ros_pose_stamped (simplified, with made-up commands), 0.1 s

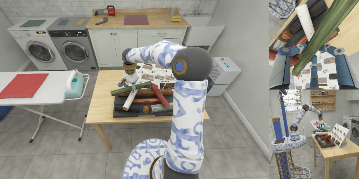R 535 150 206, 10 -1 -99, 94 33 9, 35, tips 0 -32 147, 19 12 144, -19 12 144. Base. Head -2 49. Camera 18 148 769, 66 -3 -75, -4 -100 0
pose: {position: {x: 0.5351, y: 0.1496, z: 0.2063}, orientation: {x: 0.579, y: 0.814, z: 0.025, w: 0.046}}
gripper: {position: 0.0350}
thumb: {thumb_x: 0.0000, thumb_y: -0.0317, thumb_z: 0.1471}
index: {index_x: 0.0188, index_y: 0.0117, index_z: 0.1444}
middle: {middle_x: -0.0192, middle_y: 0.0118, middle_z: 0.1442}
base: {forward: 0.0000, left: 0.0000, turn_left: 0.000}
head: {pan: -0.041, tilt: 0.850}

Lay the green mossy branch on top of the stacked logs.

pose: {position: {x: 0.5358, y: 0.0920, z: 0.2060}, orientation: {x: 0.650, y: 0.758, z: 0.012, w: 0.059}}
gripper: {position: 0.0195}
thumb: {thumb_x: 0.0000, thumb_y: -0.0118, thumb_z: 0.1392}
index: {index_x: 0.0184, index_y: 0.0002, index_z: 0.1413}
middle: {middle_x: -0.0190, middle_y: 0.0001, middle_z: 0.1412}
head: {pan: -0.044, tilt: 0.850}
